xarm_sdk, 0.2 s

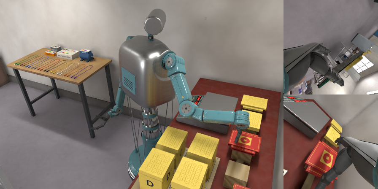R 167 -677 970, 3 -2 -100, 94 35 2, 96, tips 15 -36 106, 21 130 107, 4 130 108. L -379 236 740, -92 2 39, 39 1 92, 96, tips 15 12 123, 21 -106 124, 4 -106 125. Base. Camera -810 -1246 1933, 43 72 -54, 83 -55 -7
right.set_servo_cartesian([167.4, -676.6, 970.1, 178.9, 1.6, 110.7])
right.set_gripper_position(850)
right.move_thumb(15.0, -36.1, 106.4)
right.move_index(21.3, 129.5, 107.3)
right.move_middle(4.4, 130.2, 108.3)
left.set_servo_cartesian([-379.3, 236.3, 739.6, 67.0, -1.2, -90.7])
left.set_gripper_position(850)
left.move_thumb(15.2, 12.0, 123.1)
left.move_index(21.2, -105.7, 124.2)
left.move_middle(4.1, -106.2, 125.3)
base.move(0.0, 0.0, 0.0)

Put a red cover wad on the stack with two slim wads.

right.set_servo_cartesian([199.9, -684.7, 942.4, 178.7, 1.8, 115.9])
right.move_thumb(14.8, -36.6, 106.5)
right.move_index(21.0, 130.3, 107.2)
right.move_middle(4.4, 130.3, 107.9)
left.set_servo_cartesian([-379.3, 236.4, 739.5, 67.0, -1.2, -90.7])
base.move(0.1, 0.1, 0.0)
